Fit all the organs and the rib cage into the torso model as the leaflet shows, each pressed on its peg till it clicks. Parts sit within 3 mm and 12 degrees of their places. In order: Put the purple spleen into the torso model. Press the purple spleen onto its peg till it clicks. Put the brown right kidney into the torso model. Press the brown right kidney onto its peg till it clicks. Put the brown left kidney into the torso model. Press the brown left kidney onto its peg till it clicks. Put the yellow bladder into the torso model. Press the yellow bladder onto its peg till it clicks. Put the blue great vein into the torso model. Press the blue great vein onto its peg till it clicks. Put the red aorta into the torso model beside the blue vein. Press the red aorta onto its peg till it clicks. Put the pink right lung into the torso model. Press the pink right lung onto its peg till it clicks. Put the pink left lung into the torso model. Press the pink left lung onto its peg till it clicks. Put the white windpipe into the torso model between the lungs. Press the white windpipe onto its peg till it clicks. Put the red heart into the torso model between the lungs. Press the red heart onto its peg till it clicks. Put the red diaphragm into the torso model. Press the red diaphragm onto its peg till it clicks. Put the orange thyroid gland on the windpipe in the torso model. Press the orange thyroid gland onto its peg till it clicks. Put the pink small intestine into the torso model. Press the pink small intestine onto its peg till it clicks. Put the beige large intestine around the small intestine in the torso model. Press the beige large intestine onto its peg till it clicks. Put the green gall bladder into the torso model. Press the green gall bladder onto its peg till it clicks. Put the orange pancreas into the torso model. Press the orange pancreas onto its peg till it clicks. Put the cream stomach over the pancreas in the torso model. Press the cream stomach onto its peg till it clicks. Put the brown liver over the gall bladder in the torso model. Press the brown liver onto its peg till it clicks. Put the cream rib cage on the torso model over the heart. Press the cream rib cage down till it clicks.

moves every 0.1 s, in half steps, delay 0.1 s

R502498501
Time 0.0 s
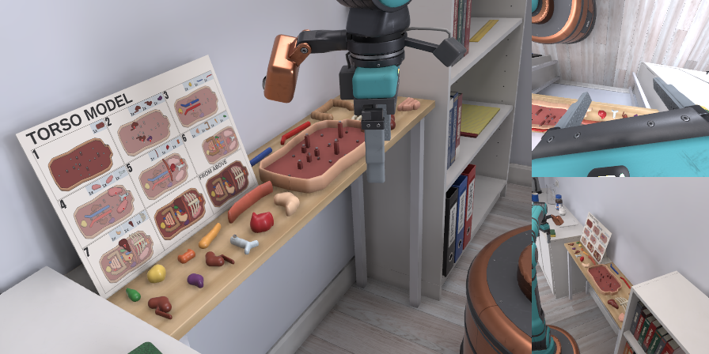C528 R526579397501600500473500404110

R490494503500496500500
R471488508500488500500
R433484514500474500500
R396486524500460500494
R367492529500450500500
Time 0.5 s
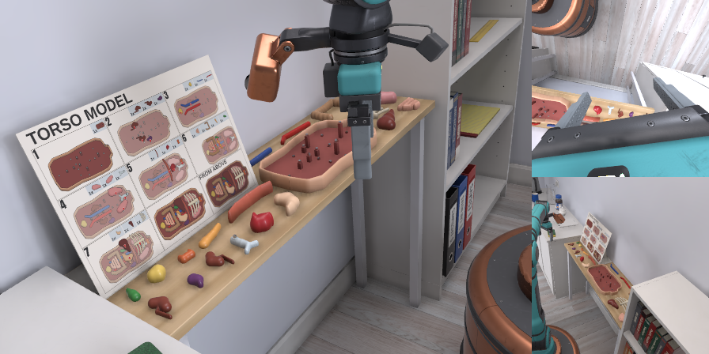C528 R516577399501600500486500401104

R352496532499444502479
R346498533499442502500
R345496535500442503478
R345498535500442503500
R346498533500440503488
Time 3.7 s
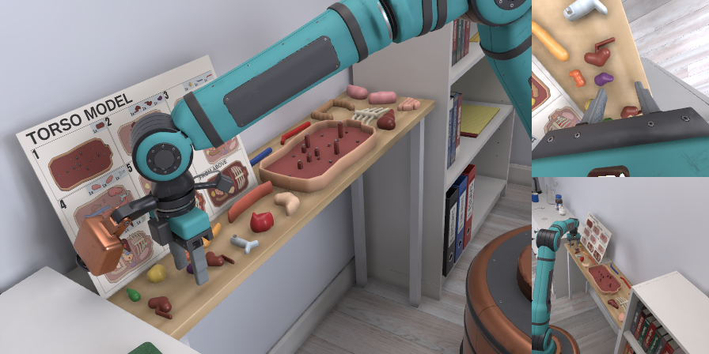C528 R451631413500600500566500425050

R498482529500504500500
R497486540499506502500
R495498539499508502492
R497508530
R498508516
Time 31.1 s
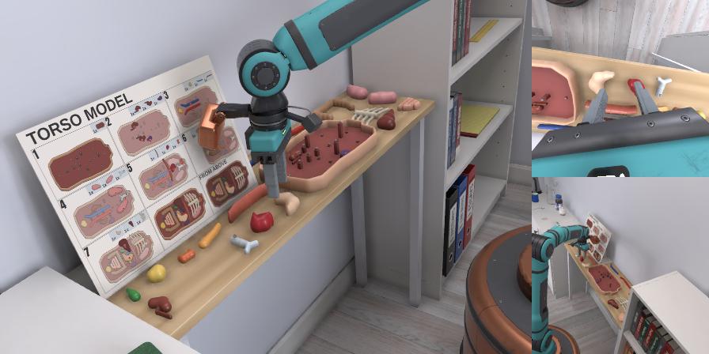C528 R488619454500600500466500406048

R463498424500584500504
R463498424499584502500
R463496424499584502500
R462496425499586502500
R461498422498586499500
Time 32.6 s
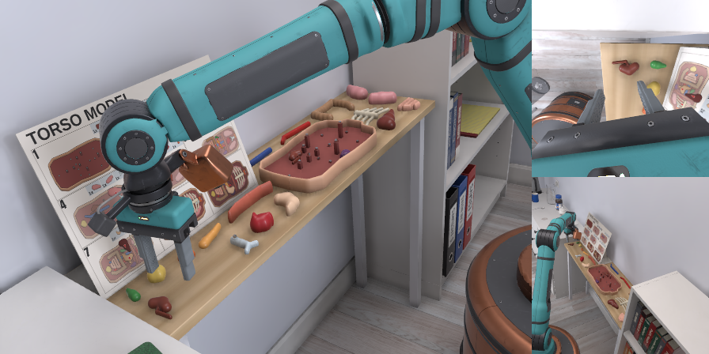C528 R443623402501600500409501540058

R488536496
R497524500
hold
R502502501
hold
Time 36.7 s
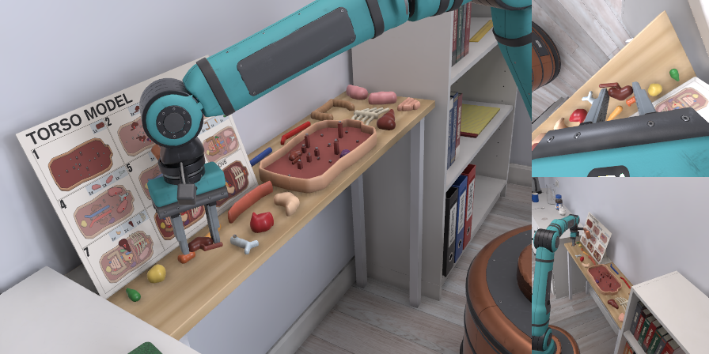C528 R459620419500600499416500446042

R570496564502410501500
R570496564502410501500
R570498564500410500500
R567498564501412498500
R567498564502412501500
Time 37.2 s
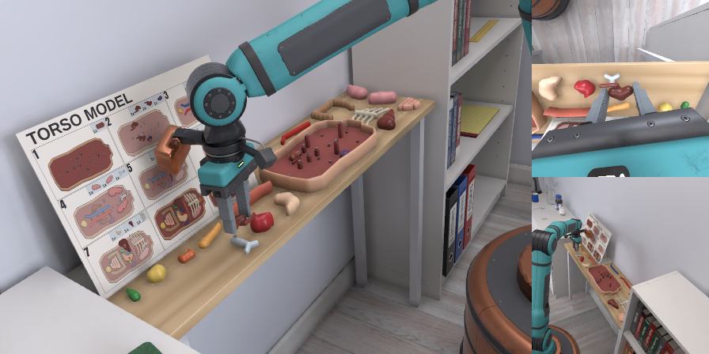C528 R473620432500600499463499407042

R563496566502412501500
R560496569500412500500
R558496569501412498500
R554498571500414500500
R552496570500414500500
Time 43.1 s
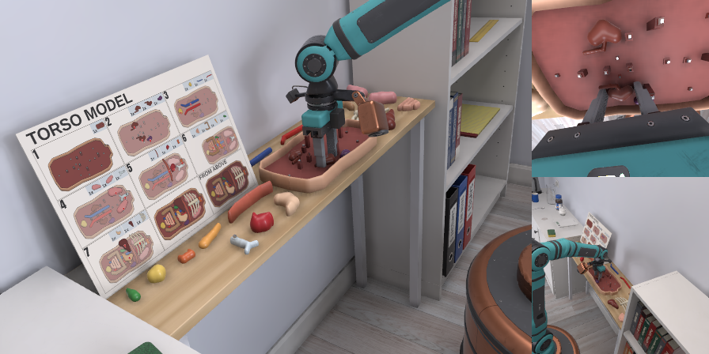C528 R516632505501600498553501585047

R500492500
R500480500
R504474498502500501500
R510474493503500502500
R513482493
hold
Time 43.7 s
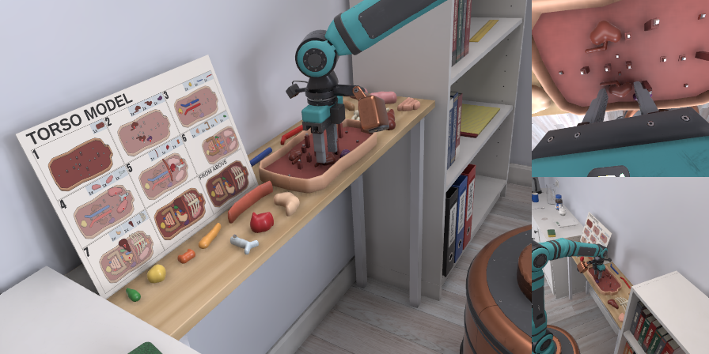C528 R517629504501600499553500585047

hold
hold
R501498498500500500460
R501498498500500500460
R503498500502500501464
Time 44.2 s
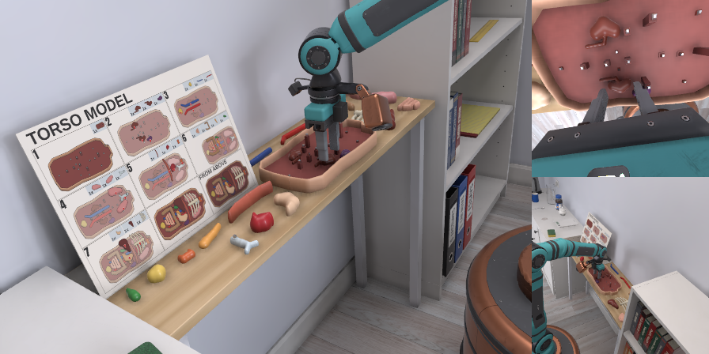C528 R518628504500600500553500585026

hold
hold
hold
R500500500
R501504498
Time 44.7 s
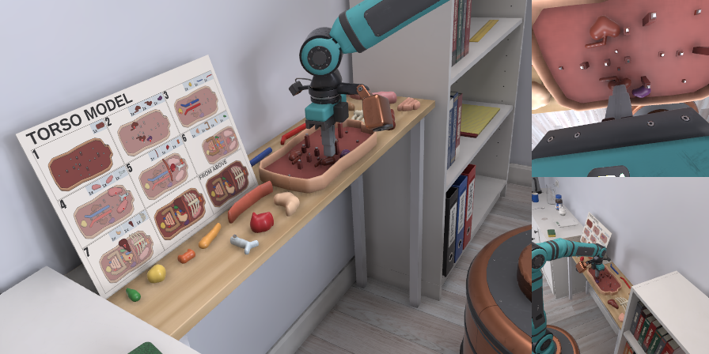C528 R518628504500600500553500585000

R501510498
R501518498
R502524501
R502530501
R502532501
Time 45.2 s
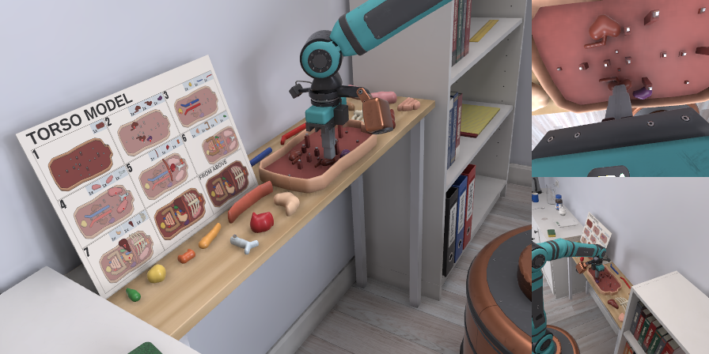C528 R518629504500600500553500585000

R502532501498500499500
hold
hold
hold
R500516500
R500504500
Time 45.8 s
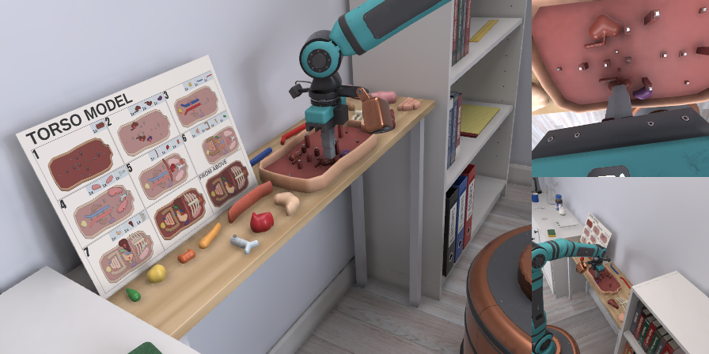C528 R518629504500600500553500585000

R500500500
hold
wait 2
R498480496
R490460490500500503500
R467442464502500504500
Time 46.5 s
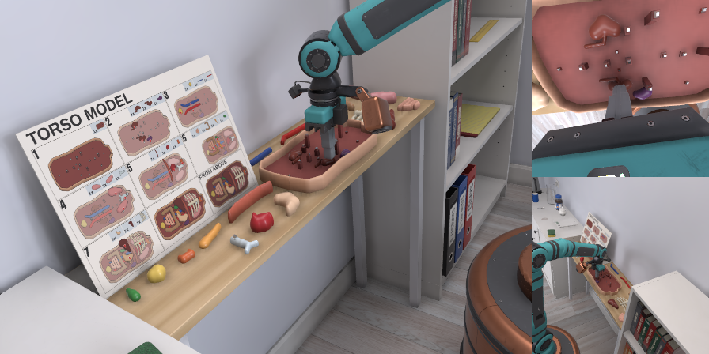C528 R517628503501600500553500585000

R439440435504500508500
R411458409505500509500
R397478398505500509510
R392492392505500509500
R389498389504500511511
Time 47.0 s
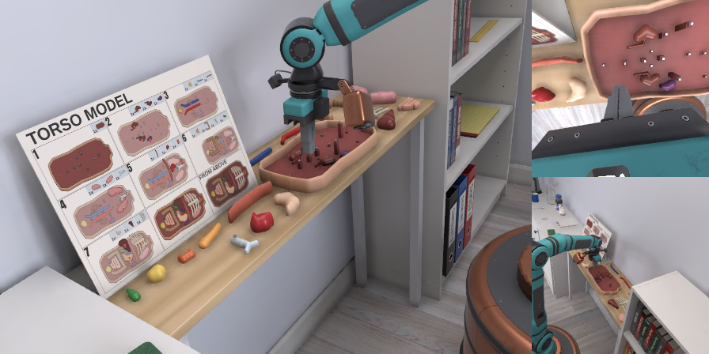C528 R504619490496600503553500585010

R390498387506500512500
R390496390506500512511
R389498389506500512500
R389498389504500511511
R389498389504500511500
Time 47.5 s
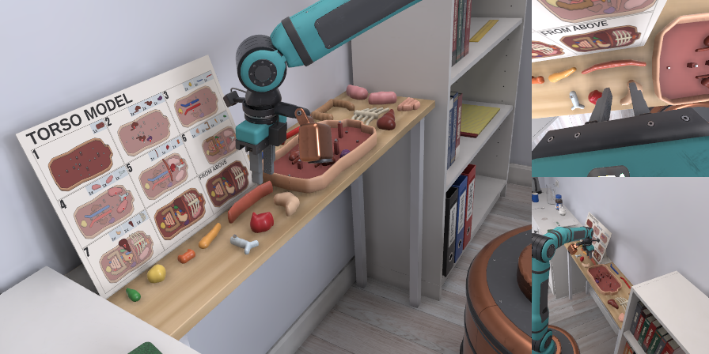C528 R477619464488599508554499584041

R390498390504500511507
R390498390506500512500
R390498390506500512500
R389498392506500512500
R390502393504500511500
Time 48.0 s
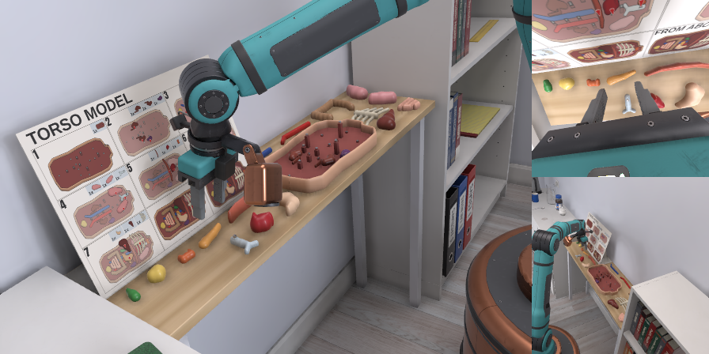C528 R455619442481597513554499584050

R402516404504500511500
R417530418504500508500
R444540445502498507500
R469540468
R489532489
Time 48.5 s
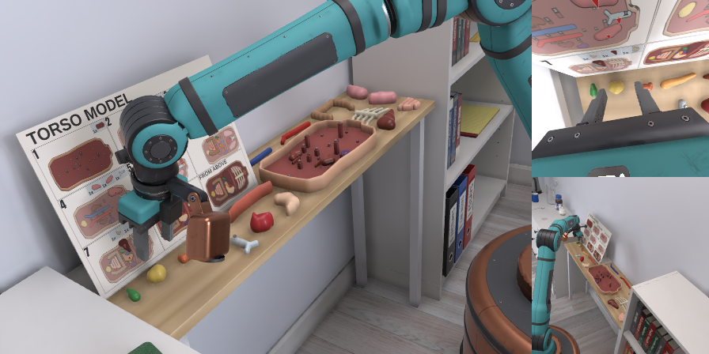C528 R433625421475595516554499584050

R498520496500500503500
R500510500
hold
hold
hold
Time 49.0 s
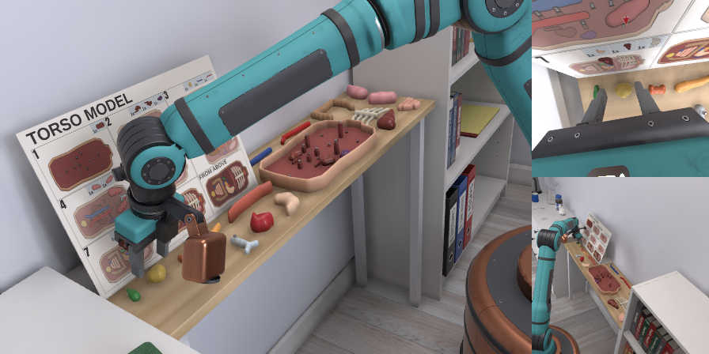C528 R432628420474595517554500584050

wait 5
R503496502
hold
hold
hold
R501514506500500500494
R501528508
R501534508
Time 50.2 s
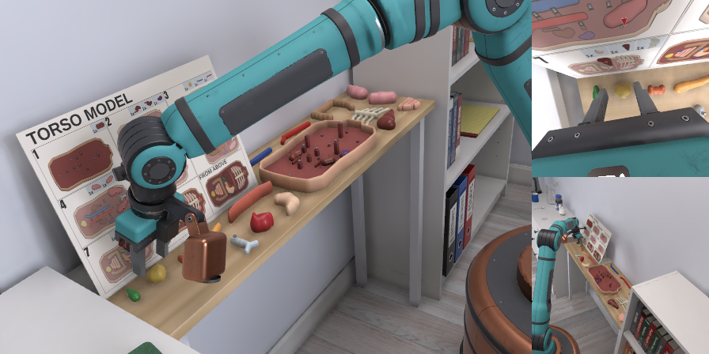C528 R432629420474595517554500584044

R500524503
R502510501
hold
hold
hold
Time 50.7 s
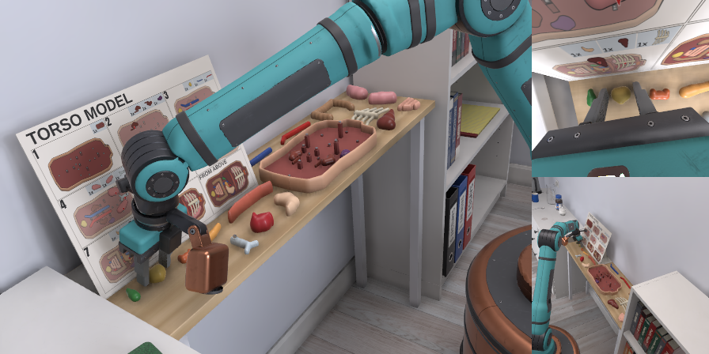C528 R432634421474595517554500584044

R502498501500500500497
R502498501500500500496
R502498501500500500497
hold
R502496501500500500497
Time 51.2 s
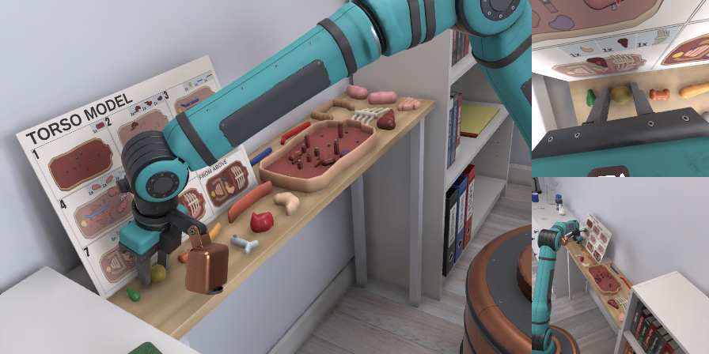C528 R432635421474595517554500584038

hold
R502496501500500500497
hold
R503492500
R503474502
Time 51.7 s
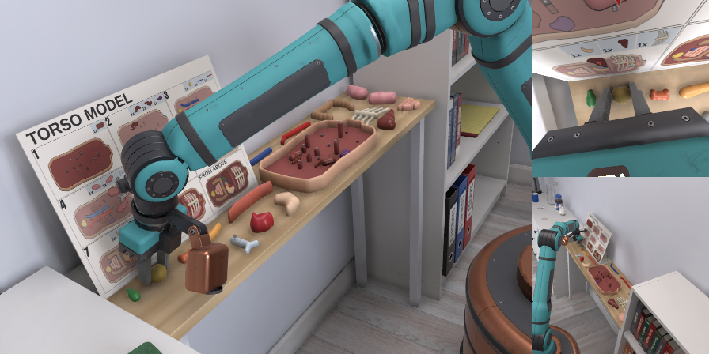C528 R432635421474595517554500584033

R510452507497504500500
R530428533496518499500
R554420561492536497500
R581434592492556494500
R596462612490568493500
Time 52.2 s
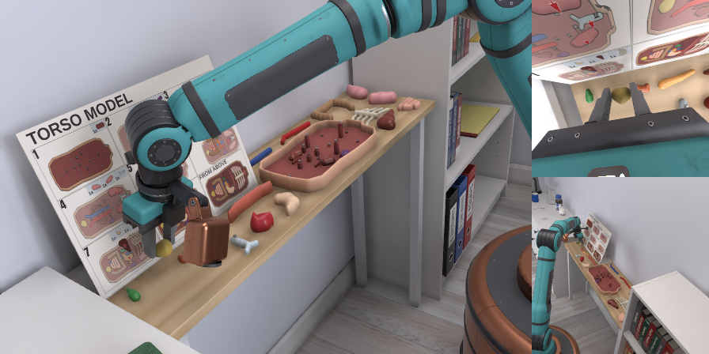C528 R438623428477596517564501576033

R605486619492574494500
R607496623494576495500
R610498623496576495500
R609498624499576494500
R609498624502576494500
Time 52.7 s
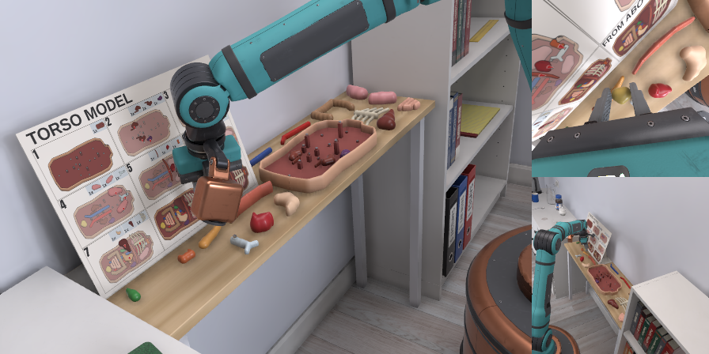C528 R463620456494598521597501524033

R609496624504578495500
R609496624508578496500
R607498623510576497500
R601508615512570497500
R590516602511562499500
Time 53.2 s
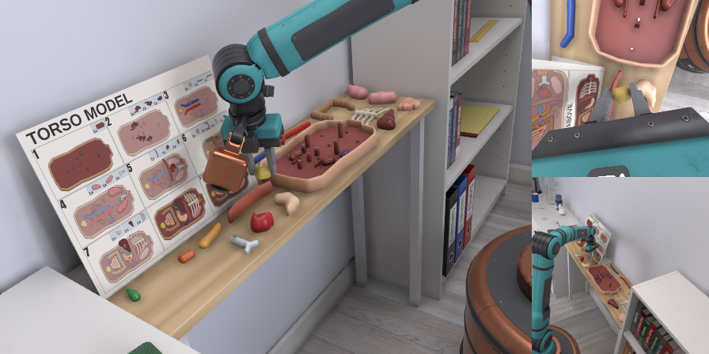C528 R486621483510596525594499467033

R567528577510546497500
R543530549506530499500
R522528524
R508522509
hold
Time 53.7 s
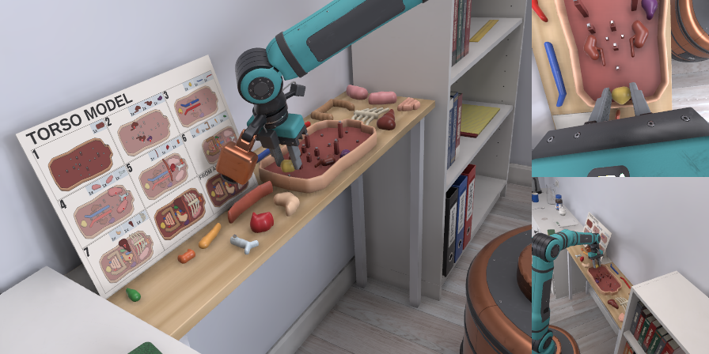C528 R495626493516595526584500446033

R502504501501500498500
hold
hold
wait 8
R503500502
R505502504
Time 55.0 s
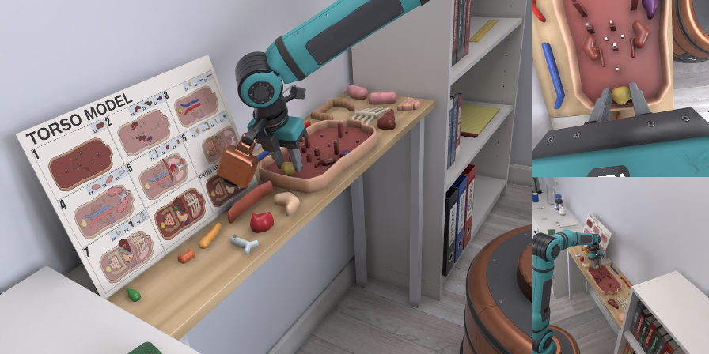C528 R495628493517595526584500446033

R505506504
R503508502
R502508501
R500508500
R502506501
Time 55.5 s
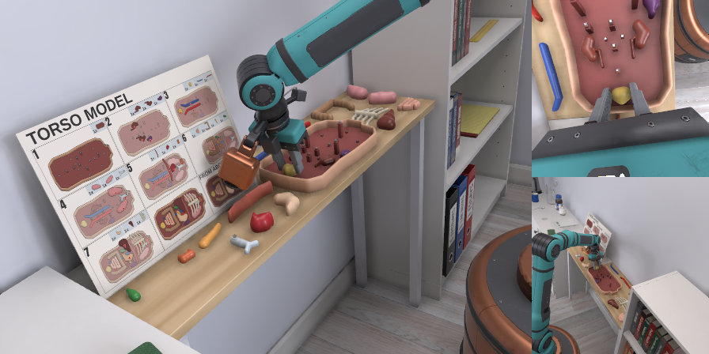C528 R496629494517595526584500446033

R502504501
hold
R503500500
hold
hold
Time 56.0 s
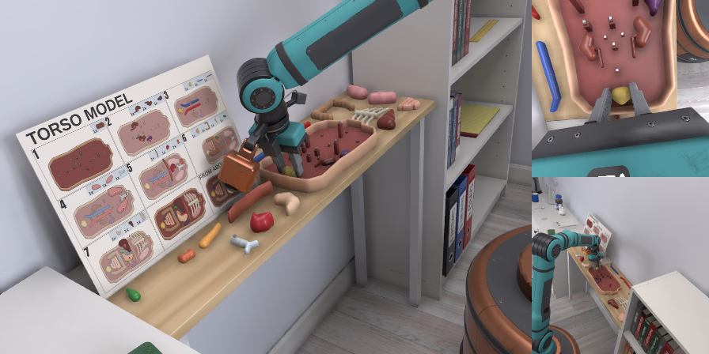C528 R496631494517595526584500446033

hold
R502498501500500500512
hold
hold
hold
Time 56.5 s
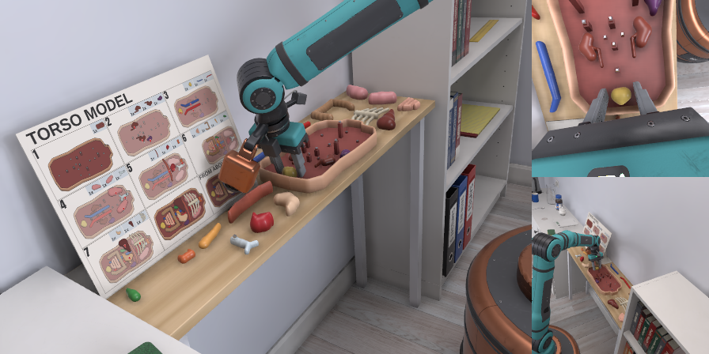C528 R496631494517595526584500446045

R503492500498500503500
R501482498492500507500
R500474497483500512500
R498472493470500520500
R496478492463500522500
R496482492465500523500
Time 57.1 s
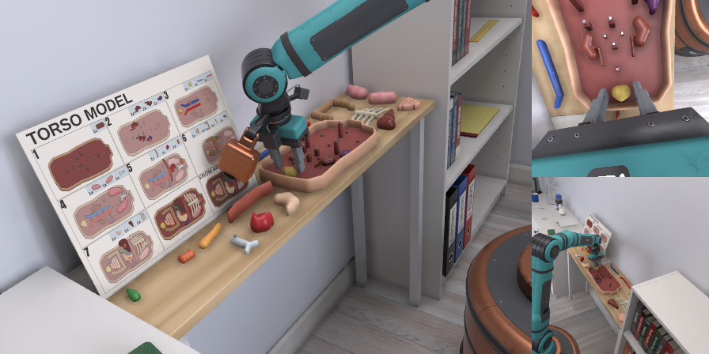C528 R495628493511598518584500446045

R496488495475500516460
R498494496485500509460
R501496498495500504460
hold
hold
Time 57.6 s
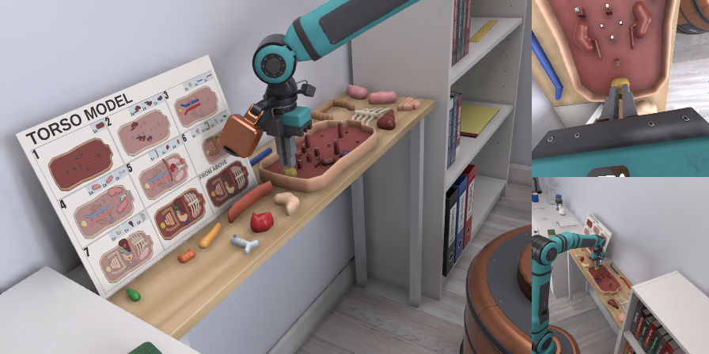C528 R494625492500600500584500446000

hold
R500500500
R500504500
R501512498
R503520500
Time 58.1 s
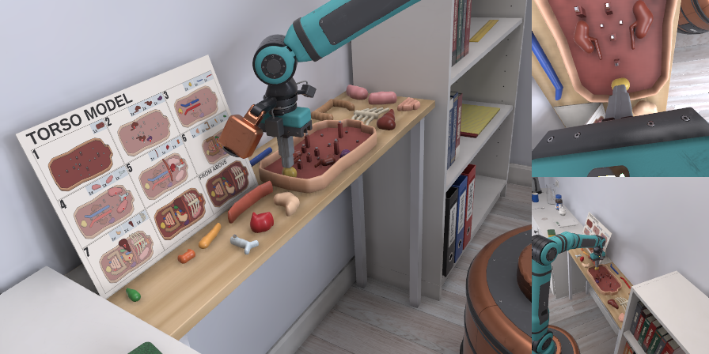C528 R494626492500600500584500446000

R503524500
R502528501
R502532501
hold
hold
hold
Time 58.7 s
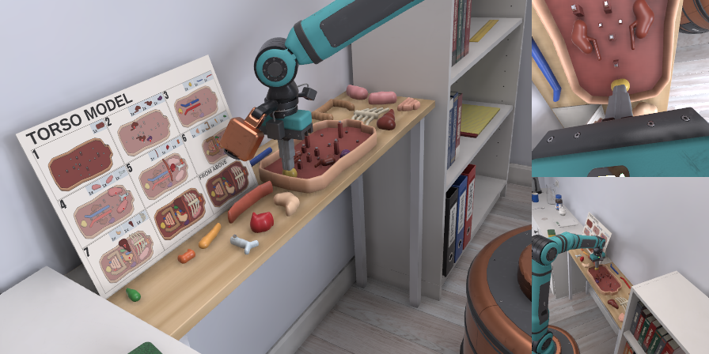C528 R494627492499600500584500446000

R503516500
R503504500
R503500500
hold
hold
R504478501
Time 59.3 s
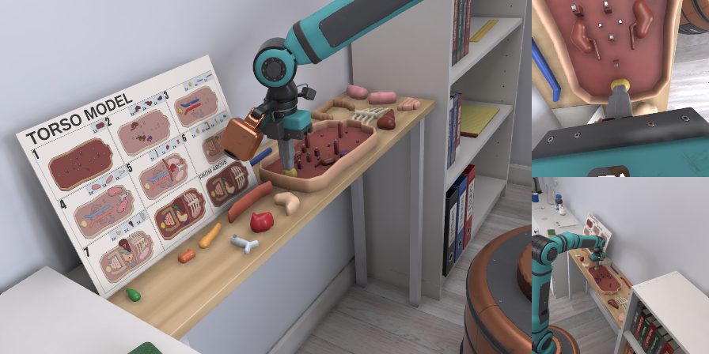C528 R494627492500600500584500446000

R511452499
R535424491499502502500
R561414484499508502500
R563436488499534504500
R548466499499562504510
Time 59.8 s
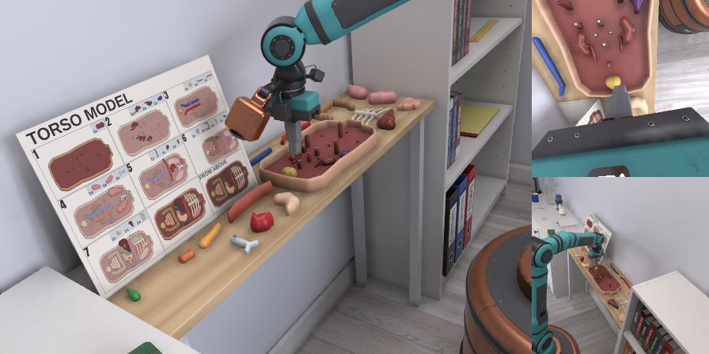C528 R501615490499600500583501444000

R524492511499584504500
R511500516496590505503
R505498519496590505500
R503498520495590506500
R499496522495590506500
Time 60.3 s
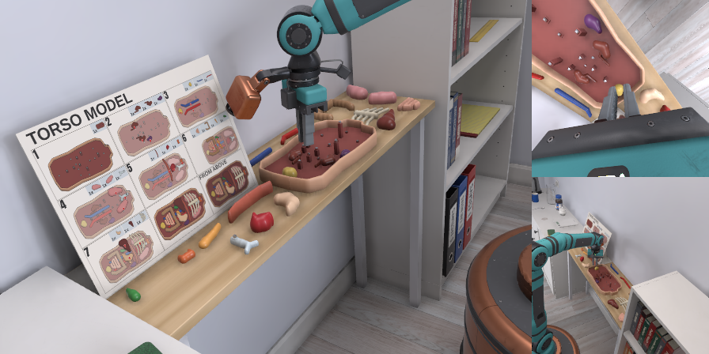C528 R505613493495600500528501404013

R497498520495590506500
R496496522495590506500
R496498522494590505500
R495496524494588505500
R493498522492588507500
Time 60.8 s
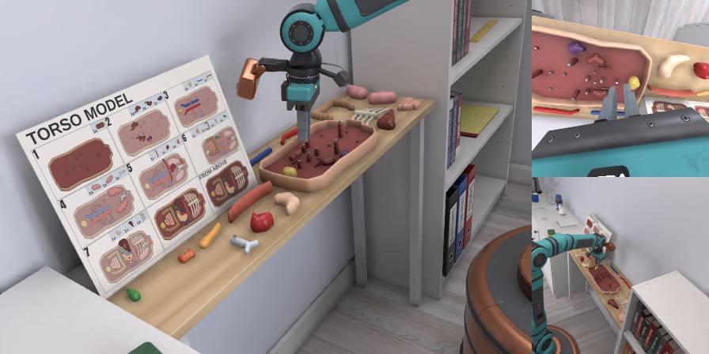C528 R504613497491600500466497406013

R493498522492588507500
R492498524490590507503
R490496525490590507500
R489496527488590506500
R488498526488588506500
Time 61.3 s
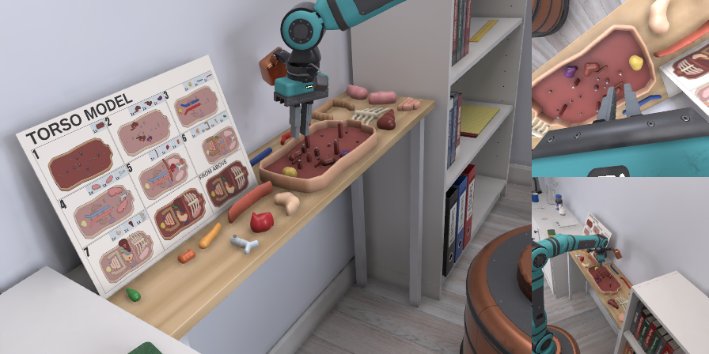C528 R502613503486599500411488455016

R485498529488588506500
R483498532488588506500
R480498535485588506504
R476498542485588506500
R465498552485586506504
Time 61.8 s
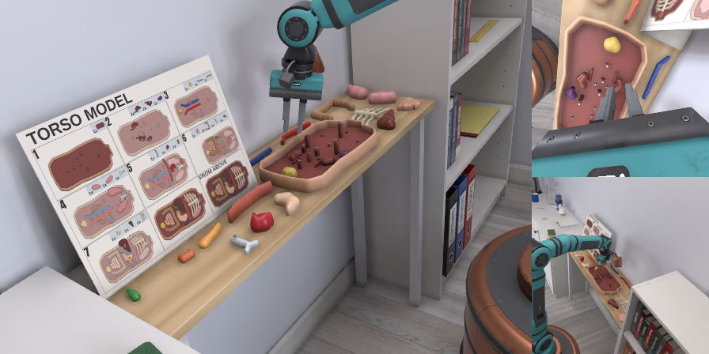C528 R498613510482598501403483515020

R444502573488572506500
R423512590489552504503
R422544589493528502500
R435572571
R463578542
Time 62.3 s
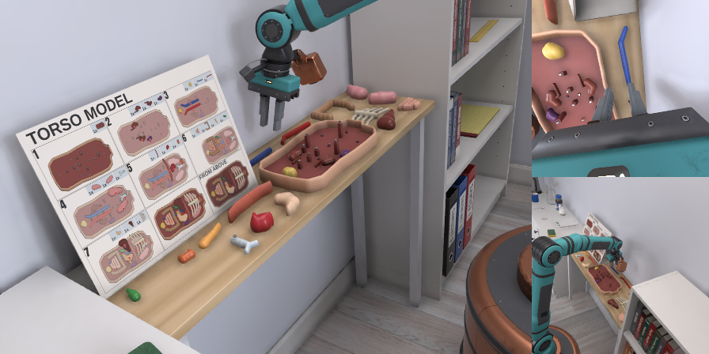C528 R484618526480598501419483557026

R483566519502500501500
R495544506
R502526501
R500512500
R501504498
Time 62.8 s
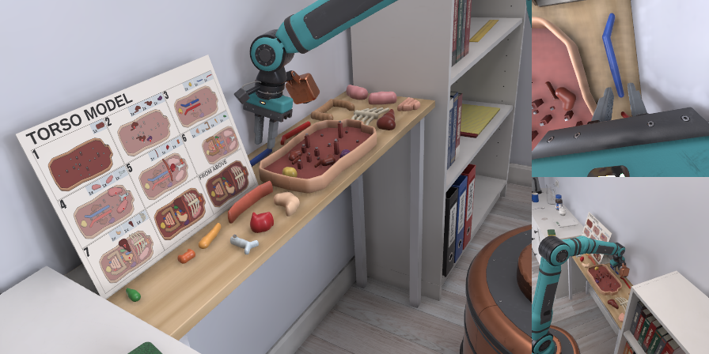C528 R481630531480598501420483557026

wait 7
R501498498
hold
hold
R501510498500500500494
R502520501
R502524501
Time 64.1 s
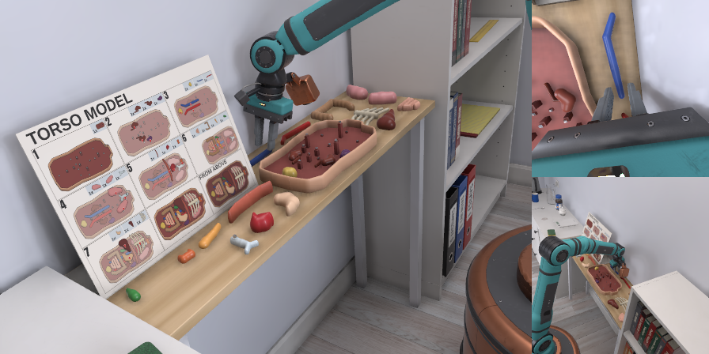C528 R481631530480598501420483557026

R502516501
hold
R501502498
hold
hold
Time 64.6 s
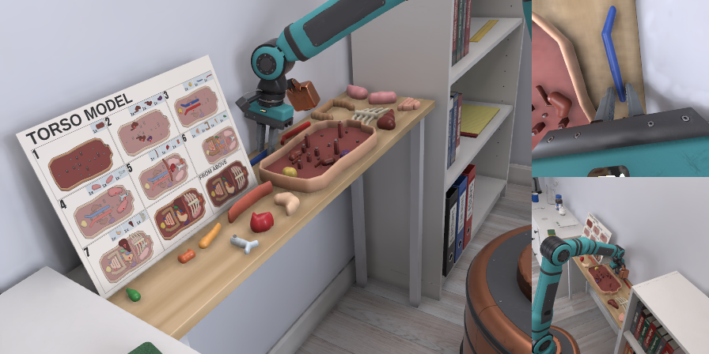C528 R480635531480598501420483557020

hold
R503496500500500500497
hold
R503496500500500500497
hold
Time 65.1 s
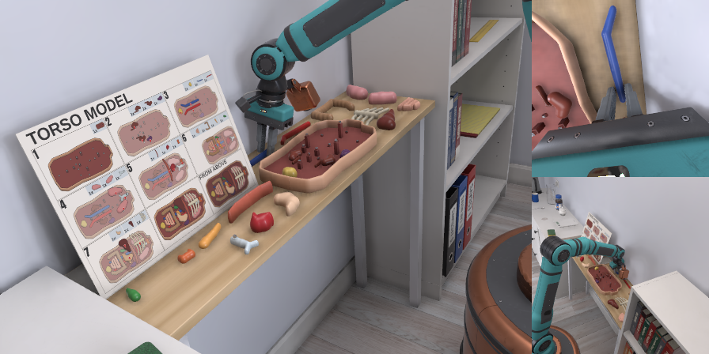C528 R481635531480598501420483557015

R501498498500500500497
hold
R501498498500500500497
hold
R501494498
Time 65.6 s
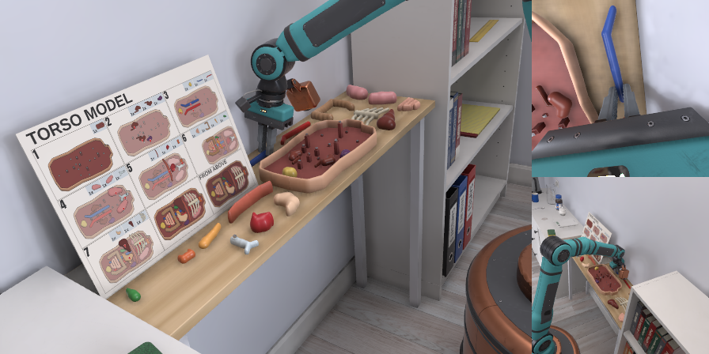C528 R481635530480598501420483557012

R503476500500500500496
R507452498502500501508
R526420492502502501500
R552400485
R592412472500504500500
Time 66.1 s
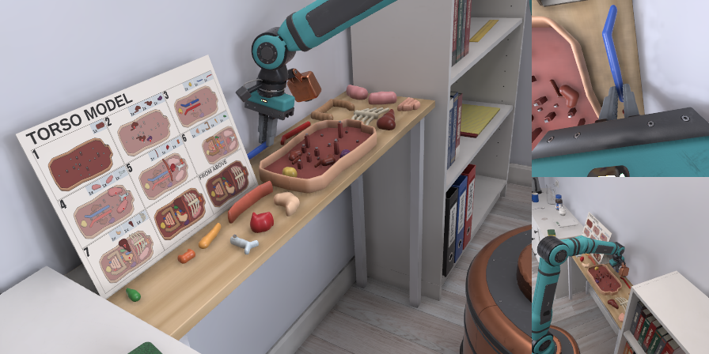C528 R484623529480598502420482557011

R620446461498504499500
R630488459498506499500
R619512463
R586528473500504500500
R553532483
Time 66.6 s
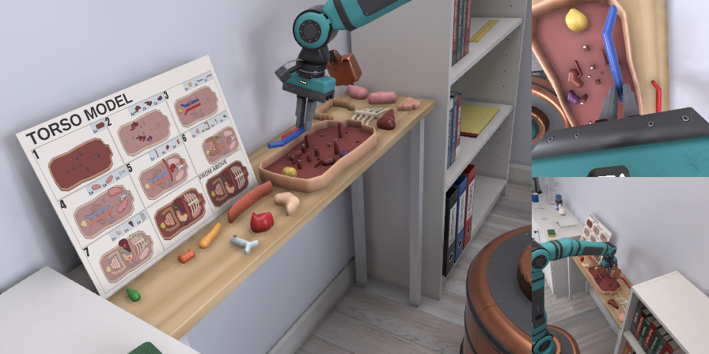C528 R509619522479598502422482560011

R526530492
R511522496
hold
hold
R503498500
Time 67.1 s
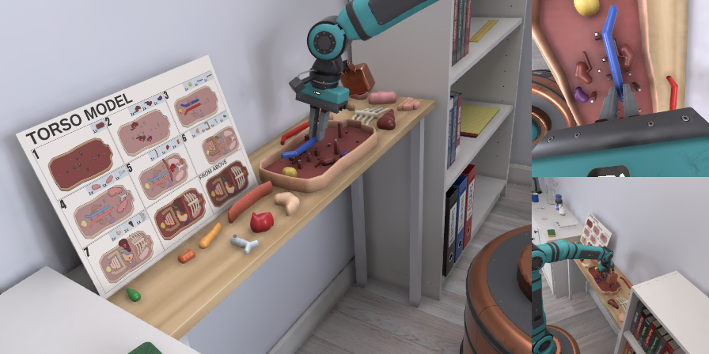C528 R512624521480598502422482561011

hold
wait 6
R500510497497498500500
R496524495496498502500
R495530496
R498528499
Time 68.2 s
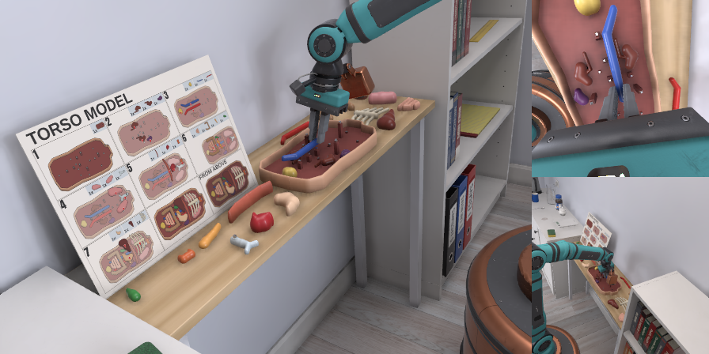C528 R512627520479598501422483560011

R503518500
R503514500
R501508498
R501506498
hold
